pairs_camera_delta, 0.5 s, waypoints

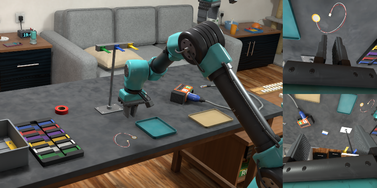R 269 -312 1654, -11 91 40, -54 28 -79, 94. L -48 77 1637, -14 88 45, -85 13 -52, 16. Camera 862, 11 -91 -40

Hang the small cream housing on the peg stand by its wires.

R: position x=+0 y=+0 z=+0 | L: position x=-13 y=+102 z=+56 rotation rx=-0.5 ry=+7.4 rz=+3.8
